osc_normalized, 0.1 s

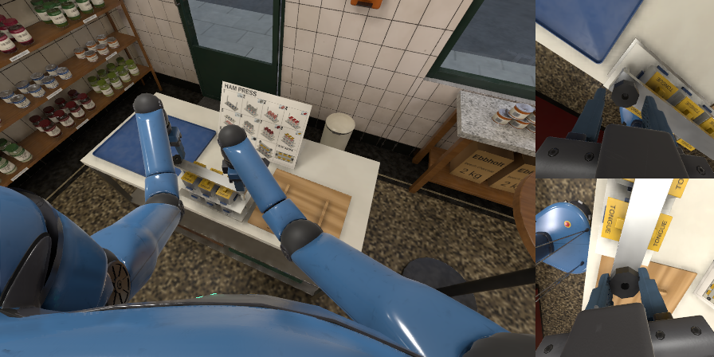R 495 187 1067, -1 0 -100, 98 21 0, 36. L 563 459 1078, 0 1 -100, 23 -97 -1, 50. Base. Camera 99 14 1744, 54 10 -84, 19 -98 0

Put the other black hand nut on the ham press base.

[-0.001, 0.000, -0.017, 0.000, 0.000, 0.000, 0.46, 0.000, 0.000, 0.000, 0.000, 0.000, 0.000, -0.06, 0.000, 0.000, 0.000]
